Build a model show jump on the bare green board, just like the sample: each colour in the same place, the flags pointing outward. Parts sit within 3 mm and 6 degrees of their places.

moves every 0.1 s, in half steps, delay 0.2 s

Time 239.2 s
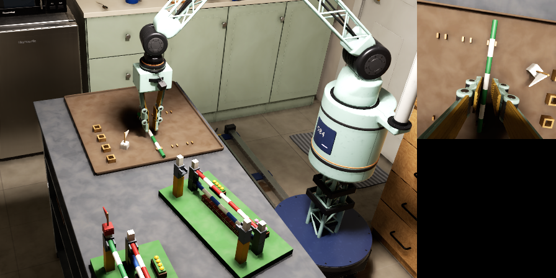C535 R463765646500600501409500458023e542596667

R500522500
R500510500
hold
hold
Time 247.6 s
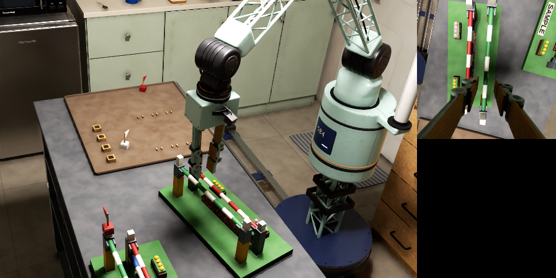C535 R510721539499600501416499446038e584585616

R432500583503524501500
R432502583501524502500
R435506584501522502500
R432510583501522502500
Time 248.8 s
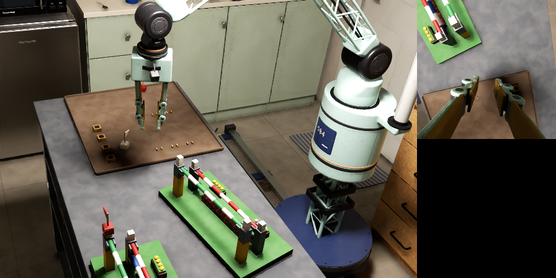C535 R466725594500600499400500496038e559588644

R440540576501522502500
R442544571501522502500
R451550561501518504500
R461552548501514504500
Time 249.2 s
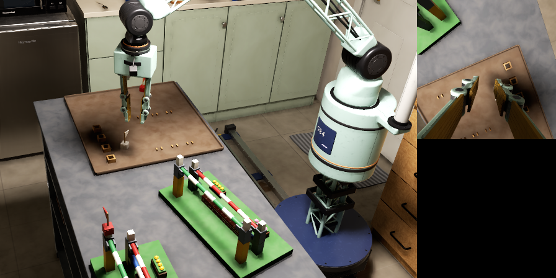C535 R451732612500600500401500513038e549594652

R476552531501508504500
R485546517501504504500
R494532507
R496522501
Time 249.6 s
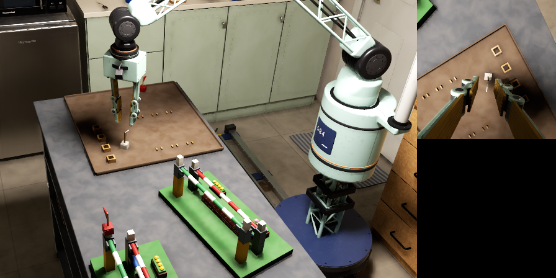C535 R443744623500600500403500524038e540602657

R500510500
hold
R502500499
hold
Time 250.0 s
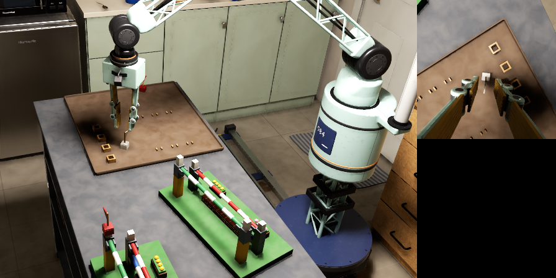C535 R442749624499600500403499525038e538604657

R500502500
R500514500
R500532500
R499552498
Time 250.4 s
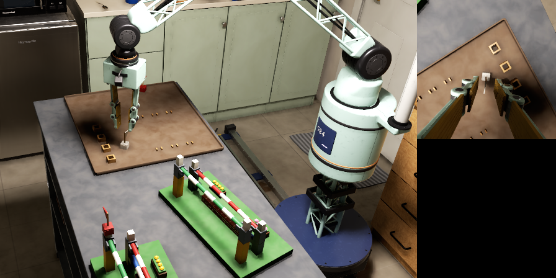C535 R442749624499600500403499525038e539604656

R500564500
R500566500
R500556500
R500542500
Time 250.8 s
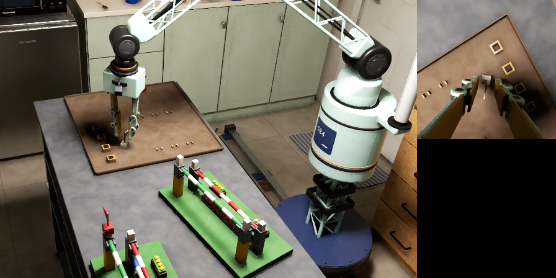C535 R442759624499600501403499525038e535609655

R500528500
R500516500
hold
hold
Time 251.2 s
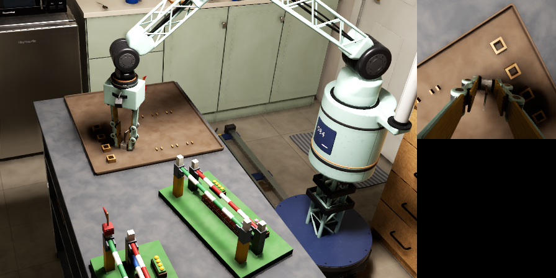C535 R442769624499600500403499525038e532614654

R500498500500500500476
hold
hold
hold
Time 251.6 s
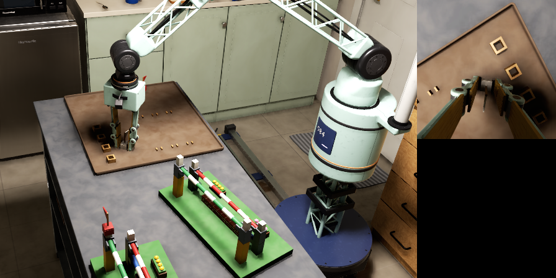C535 R442770624499600500403499525038e532614654

hold
hold
hold
hold
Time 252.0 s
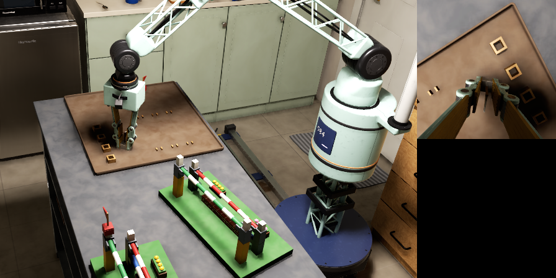C535 R442770624499600500403499525023e532614654

R500484500
R500464500
R504440499500502500500
R505426496499504498500
R514410486499512498500
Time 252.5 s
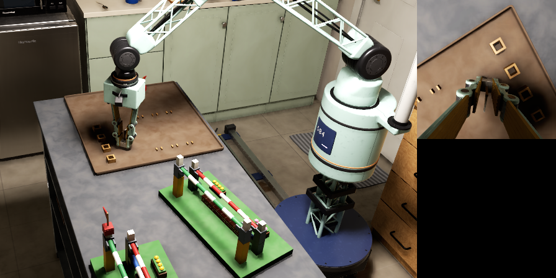C535 R442766624499600500403499525023e533612655

R521406472501520497500
R531414460501528497500
R537426453501534497500
R541438447501536497500
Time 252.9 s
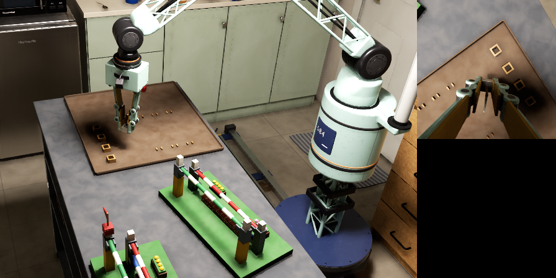C535 R445747621498600500406498534023e541602655

R547444440499536498500
R550454437499536498500
R554460435499536496500
R552466432499536496500
